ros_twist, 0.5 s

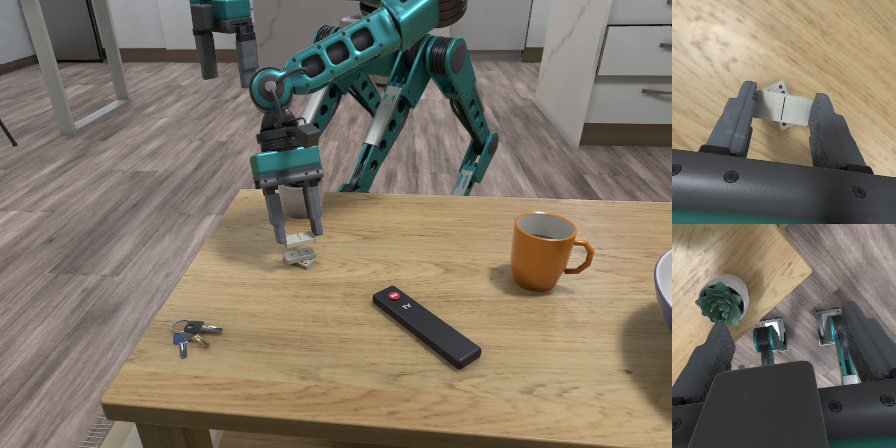R 473 10 242, 0 0 -100, 0 -100 0, 94. L 558 246 57, 19 38 -91, 89 -46 0, 46. Camera 1003 710 428, -66 -57 -49, -65 76 -2

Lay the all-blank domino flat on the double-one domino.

right_twist: {linear: {x: 0.000, y: 0.000, z: 0.000}, angular: {x: 0.00, y: 0.00, z: 0.00}}
right_gripper: {position: 0.094}
left_twist: {linear: {x: 0.000, y: -0.003, z: -0.035}, angular: {x: 0.00, y: 0.00, z: 0.00}}
left_gripper: {position: 0.037}
